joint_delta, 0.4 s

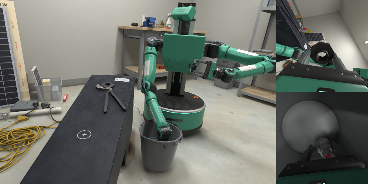R joints 39 -1 -55 31 -139 72 92, 571 -81 50, -21 0 -98, -88 -43 19, 66. L joints 77 58 -93 119 15 38 -49, 464 62 667, -9 -98 16, -35 18 92, 75. Torso joints 189. Camera 1643 -118 874, -93 -14 -33, -16 98 6

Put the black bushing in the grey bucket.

R501496500490501495497500 L497499499498500501496492 T512
